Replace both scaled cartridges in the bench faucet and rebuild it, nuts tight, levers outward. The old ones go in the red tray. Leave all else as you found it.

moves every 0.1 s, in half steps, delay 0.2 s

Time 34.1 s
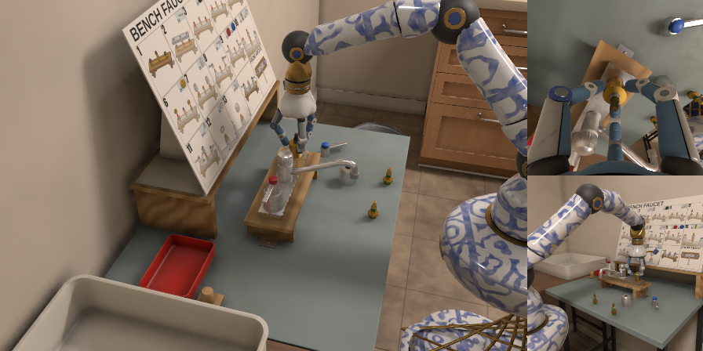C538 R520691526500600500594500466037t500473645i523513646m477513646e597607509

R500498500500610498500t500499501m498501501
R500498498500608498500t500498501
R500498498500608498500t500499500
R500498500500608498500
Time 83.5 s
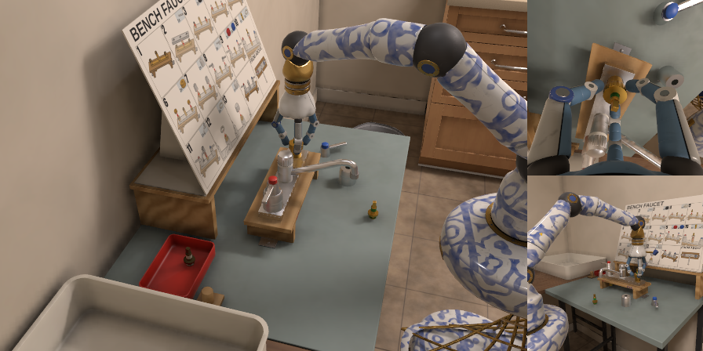C538 R520690525500600500592500461038t500473647i523513647m476514646e580607475

R500500502500390502500t500499500
R500500500500390502500m499501501
R500500500500390502500
R500500500500390502500
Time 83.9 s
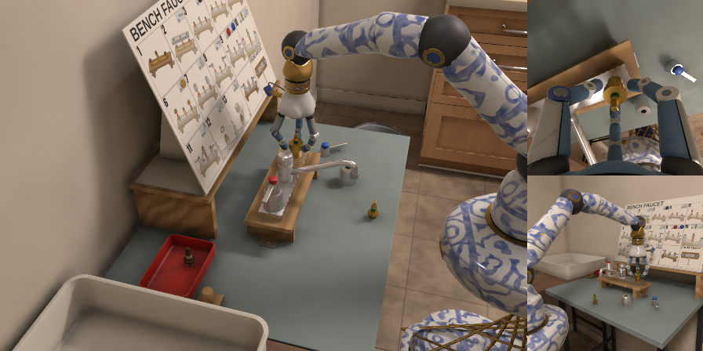C538 R520690525500600500591500541041t500471647i525514647m476514646e583605479

R502498500500392502500
R500498500500390502500
R500500500500390502500
R500500500500390502500
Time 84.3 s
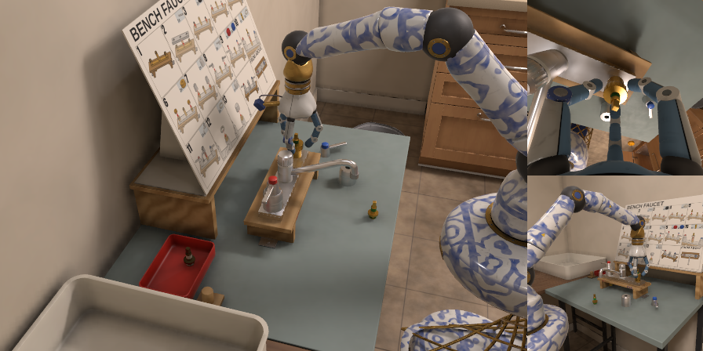C538 R520690525500600500531500595042t500471647i525514647m475515647e585604484

R500500500500390502500
R500500500500390502500
R500498500500390500500
R500498500500392500500
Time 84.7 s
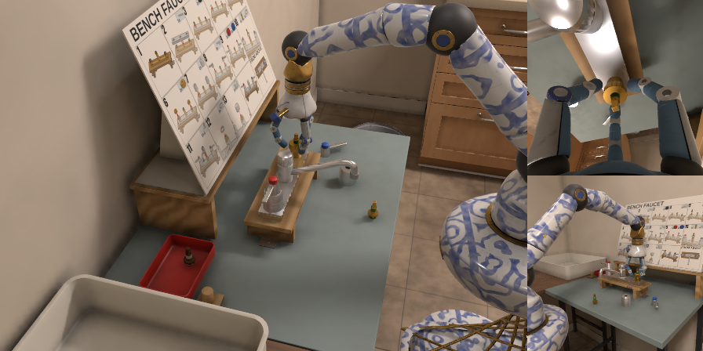C538 R520690525500600500451500587042t500471647i525514647m475515647e588603488

R500500500500390502500
R502500500500390502500
R502500500500390502500
R500500500500390502500
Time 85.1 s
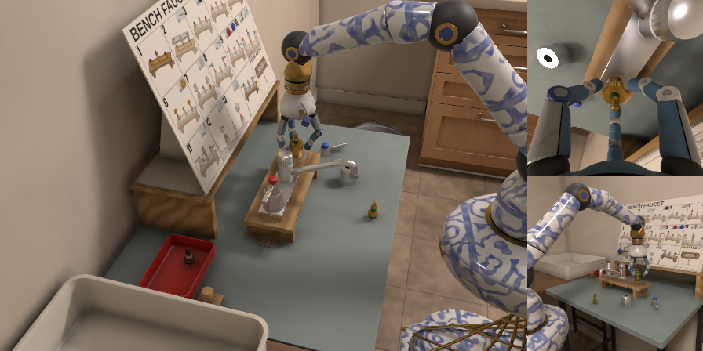C538 R520690525500600500403500523042t500471647i525514647m475515647e590603492

R498500500500390502500
R500498500500390500500
R500498500500390500500
R500500500500392502500
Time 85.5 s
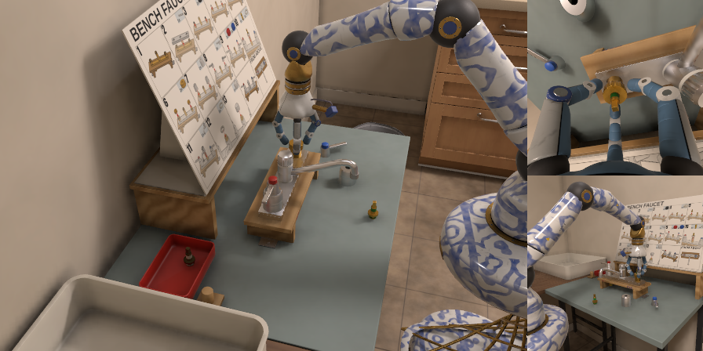C538 R520690525500600500418500443042t500471647i525514647m475515647e592603497

R500502502500392502500
R502500500500390502500
R500498500500390502500
R500498500500390502500
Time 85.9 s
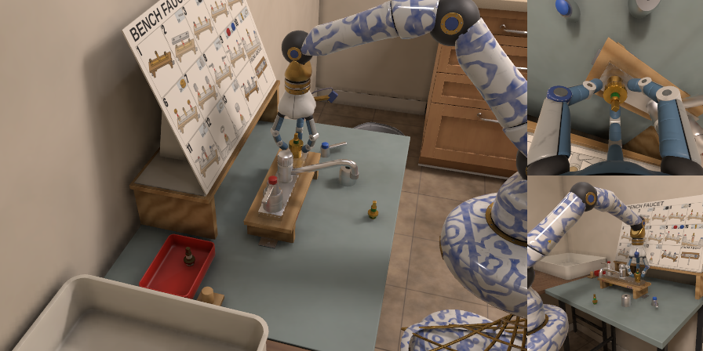C538 R520691526500600500486500401042t500471647i525514647m475515647e594604501

R500500500500390502500
R502502500500390502500
R500500500500390502500
R500498502500398502500
